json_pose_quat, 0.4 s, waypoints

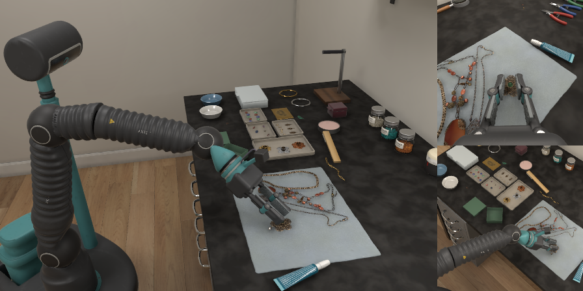R 663 246 35, 81 7 -58, 9 -100 0, 21. Camera 996 -375 616, -54 68 -49, 80 60 -5
{"arm": {"position": [0.663, 0.246, 0.035], "rotation": [0.019, -0.888, -0.040, -0.458], "gripper": 0.021}}

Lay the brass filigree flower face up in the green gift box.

{"arm": {"position": [0.664, 0.246, 0.025]}}
